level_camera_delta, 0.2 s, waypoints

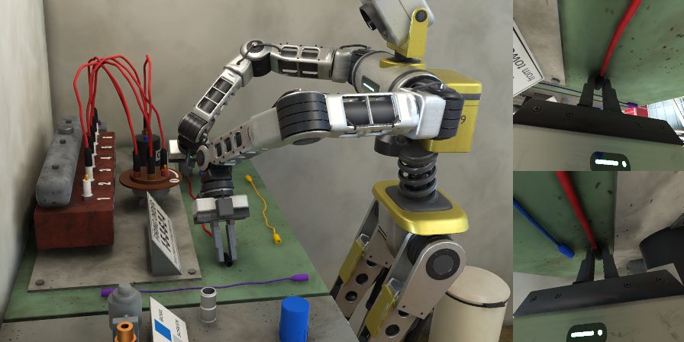R -177 592 1571, -15 77 62, -97 0 -24, 15. L -36 591 1068, 18 84 -52, 95 0 32, 16. Base. Camera 608, 2 35 94, 100 -4 0

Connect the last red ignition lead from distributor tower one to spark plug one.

R500491498500500500485 L500491501500500500485 B500500500
